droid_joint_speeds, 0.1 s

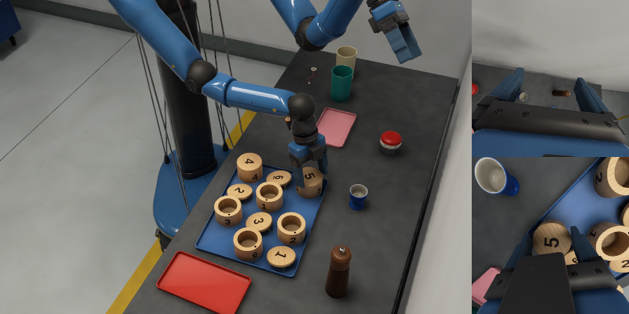R joints -30 40 59 -6 -85 24, 637 80 72, 25 2 -97, 9 -100 0, 74. L joints 3 54 99 0 -105 -143, 737 255 471, 75 4 -66, 44 -77 45, 94. Torso joints 671. Camera 1418 -508 1146, -64 29 -71, 47 88 -6

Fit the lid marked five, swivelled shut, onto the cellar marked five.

[0.00, 0.00, 0.00, 0.00, 0.00, 0.00, 0.11, 0.00, 0.00, 0.00, 0.00, 0.00, 0.00, 0.00, 0.000]
